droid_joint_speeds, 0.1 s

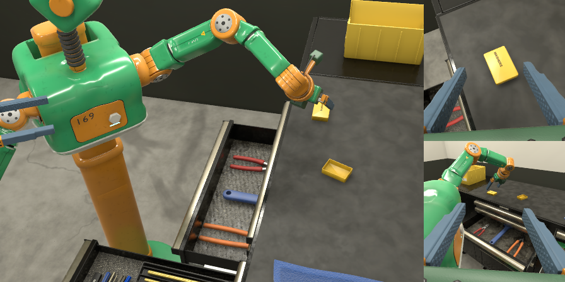R joints 42 41 38 130 -43 93 12, 215 -115 494, 13 99 -11, 98 -14 -11, 80. L joints -36 130 5 74 -86 86 116, 290 533 293, -32 60 -73, 90 44 -3, 80. Torso joints 812. Camera 1064 -138 1114, -66 31 -69, 48 87 -7

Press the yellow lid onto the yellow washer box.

[0.00, 0.00, 0.01, 0.00, 0.00, 0.00, 0.00, 0.00, -0.30, 0.05, 0.07, -0.34, 0.09, -0.01, -0.03, 0.00, 0.000]
